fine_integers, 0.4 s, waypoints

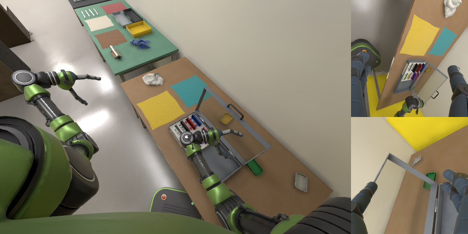R 412 -223 1087, -12 -95 -28, -72 28 -63, 110, tips 0 -64 145, 12 63 146, -12 63 147. L 525 553 1207, 31 -45 -84, 78 -39 49, 126, tips 0 75 145, 12 -74 147, -12 -74 147. Base. Camera 101 16 1774, 52 10 -85, 19 -98 0
41173,-22307,108653,7607,-20045,14127,11012,0,-6426,14539,1151,6291,14629,-1152,6301,14651,52508,55300,120675,22282,12698,579,12610,0,7518,14543,1151,-7408,14653,-1151,-7408,14653,0,0,0

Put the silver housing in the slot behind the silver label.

35477,-34529,111482,2210,-23389,11361,11148,0,-6526,14539,1152,6311,14627,-1152,6321,14649,52508,55313,120669,22283,12704,571,12610,0,7519,14543,1152,-7410,14652,-1151,-7410,14652,-11,-3,1
